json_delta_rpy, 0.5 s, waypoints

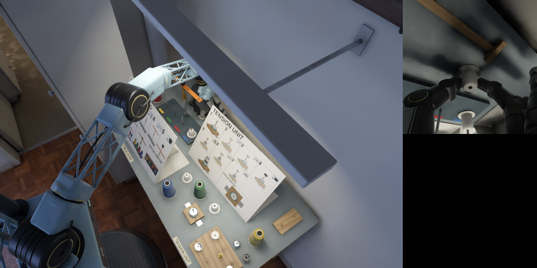R 796 428 854, -12 -24 -96, 64 -76 12, 22, tips 0 -24 175, 30 109 169, 0 21 178, -30 111 169. Base. Camera 419 -375 1982, 23 51 -83, 90 -44 -2

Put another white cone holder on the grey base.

{"arm": {"position": {"x": -2.4, "y": 6.8, "z": 23.8}, "rotation": {"roll": 0.6, "pitch": -0.1, "yaw": -0.4}, "grip": 0.05, "thumb": {"thumb_x": 0.0, "thumb_y": 10.0, "thumb_z": -3.4}, "index": {"index_x": 0.0, "index_y": -6.8, "index_z": 3.7}, "middle": {"middle_x": 0.0, "middle_y": -16.2, "middle_z": -5.6}, "ring": {"ring_x": 0.0, "ring_y": -5.9, "ring_z": 3.9}}, "base": {"forward": -0.5, "left": 0.1, "turn_left": 0.0}}
